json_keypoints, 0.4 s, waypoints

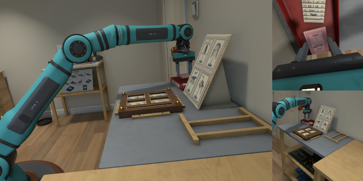R 903 482 53, 0 0 -100, -97 -26 0, 57. Camera 801 -584 293, -16 95 -28, 98 14 -11
{"arm": {"points": [903.2, 482.0, 173.0, 940.0, 492.2, 52.9, 865.6, 472.1, 53.1]}}

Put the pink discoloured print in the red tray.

{"arm": {"points": [903.9, 483.6, 141.8, 938.0, 493.4, 21.7, 869.3, 474.7, 21.9]}}
